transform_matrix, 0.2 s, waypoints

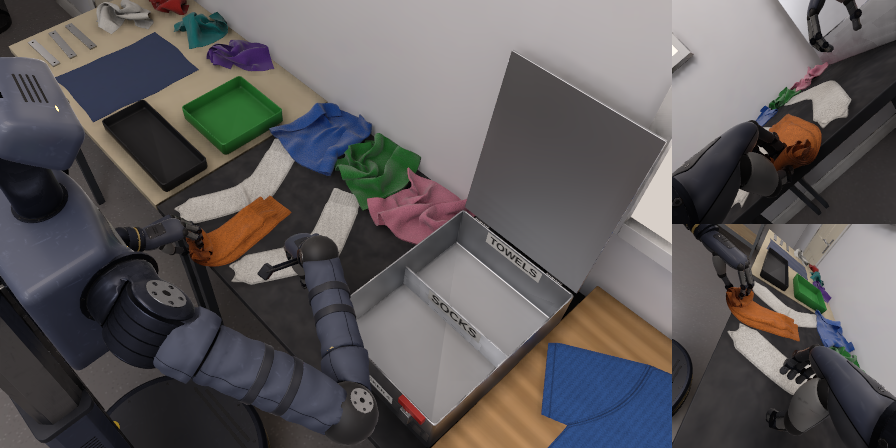R 422 -112 904, 0 0 -100, 36 93 0, 53, tips 15 13 124, 21 81 125, 4 81 125, -12 81 122, -27 82 109. L 310 159 821, 44 -10 -89, -87 20 -45, 7, tips 15 -41 122, 21 -62 125, 4 -62 125, -12 -59 122, -28 -60 109. Base. Camera -26 -738 2062, 41 46 -79, 73 -68 -1
right matrix: -0.932 0.362 0.005 0.422 0.362 0.932 -0.001 -0.112 -0.005 0.001 -1.000 0.904; gripper: 0.053; thumb: 0.015 0.013 0.124; index: 0.021 0.081 0.125; middle: 0.004 0.081 0.125; ring: -0.012 0.081 0.122; little: -0.027 0.082 0.109
left matrix: -0.221 -0.872 0.437 0.310 -0.975 0.198 -0.099 0.159 0.000 -0.448 -0.894 0.821; gripper: 0.007; thumb: 0.015 -0.041 0.122; index: 0.021 -0.062 0.125; middle: 0.004 -0.062 0.125; ring: -0.012 -0.059 0.122; little: -0.028 -0.060 0.109
base: 0.000 0.000 0.000

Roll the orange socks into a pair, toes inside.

right matrix: -0.932 0.362 0.004 0.423 0.362 0.932 -0.001 -0.112 -0.004 0.001 -1.000 0.904; middle: 0.004 0.080 0.125; ring: -0.012 0.081 0.121
left matrix: -0.221 -0.913 0.343 0.313 -0.975 0.207 -0.078 0.159 0.000 -0.352 -0.936 0.822; gripper: 0.000; thumb: 0.018 -0.062 0.111; index: 0.020 -0.047 0.119; middle: 0.004 -0.054 0.121; ring: -0.012 -0.057 0.122; little: -0.028 -0.059 0.109
